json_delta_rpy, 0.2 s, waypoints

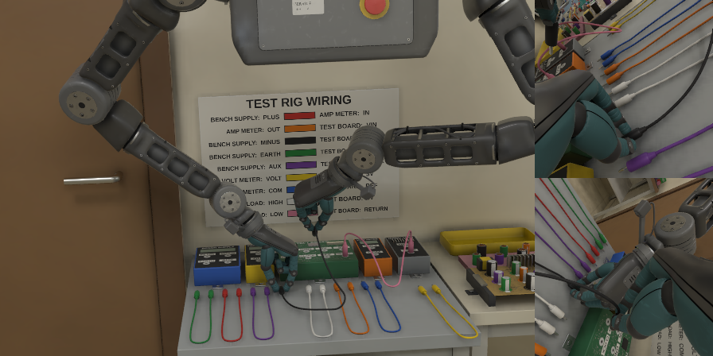R 196 18 152, 51 -4 -86, 9 100 0, 0, tips 15 37 124, 16 53 125, 6 45 64, -10 42 57. L 214 90 15, 0 0 -100, -5 100 0, 0, tips 15 -35 124, 16 -57 125, 7 -44 67, -10 -40 59. Base. Camera -1296 153 610, 97 -3 -23, -4 -100 -4

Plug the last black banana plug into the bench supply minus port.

{"right": {"position": {"x": 46.9, "y": 1.0, "z": 3.1}, "rotation": {"roll": 0.9, "pitch": 10.0, "yaw": -0.3}, "thumb": {"thumb_x": 0.6, "thumb_y": 7.1, "thumb_z": -2.2}, "index": {"index_x": 1.0, "index_y": -7.4, "index_z": -2.5}, "middle": {"middle_x": 0.0, "middle_y": -0.5, "middle_z": 0.3}, "ring": {"ring_x": 0.0, "ring_y": 0.0, "ring_z": -0.1}}, "left": {"position": {"x": -0.6, "y": 1.6, "z": -2.1}, "rotation": {"roll": 0.3, "pitch": 0.1, "yaw": 0.0}, "thumb": {"thumb_x": 1.4, "thumb_y": -9.6, "thumb_z": -2.9}, "index": {"index_x": 1.6, "index_y": 9.1, "index_z": -3.2}, "middle": {"middle_x": 0.0, "middle_y": 0.0, "middle_z": -2.2}, "ring": {"ring_x": 0.0, "ring_y": -1.1, "ring_z": -2.2}}}
